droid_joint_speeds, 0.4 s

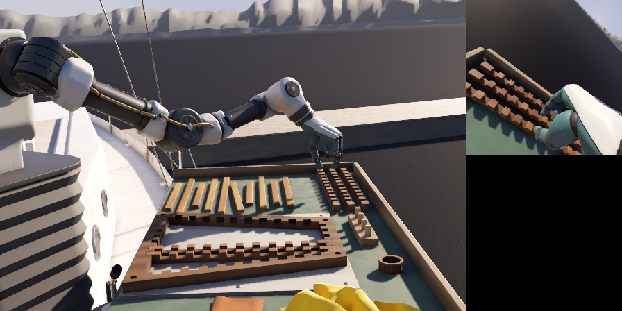R joints 52 24 48 -11 -73 45, 604 -551 75, 1 -1 -100, 50 -87 1, 10, tips 15 29 124, 16 65 125, 6 44 74, -10 40 66, -21 39 60. Torso joints 391. Base. Camera -821 -1166 448, 82 52 -21, 53 -85 -5

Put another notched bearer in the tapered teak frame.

[-0.09, -0.03, -0.15, -0.02, 0.22, 0.09, 0.89, 0.000, 0.000, 0.000, 0.000, 0.000, 0.000, 0.000, 0.000, 0.000, 0.000, 0.000, 0.000, 0.000, 0.000, 0.000, 0.000, 0.000, 0.000, 0.000]
